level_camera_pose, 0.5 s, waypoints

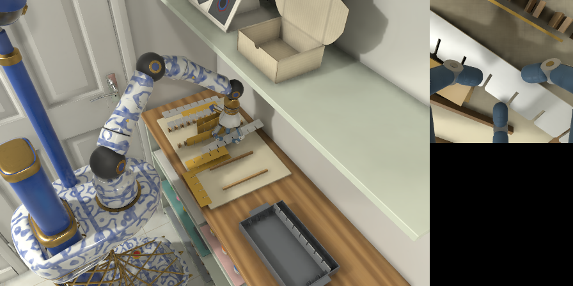R 37 1081 1076, -8 100 -3, 91 9 41, 47, tips 0 -30 133, 29 15 135, -28 15 135. Base. Camera 1126, -1 72 70, 100 1 0
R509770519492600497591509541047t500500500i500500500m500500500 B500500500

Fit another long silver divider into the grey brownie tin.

R509769519492600497591509541033t500502500i492496498m508496498 B501500500
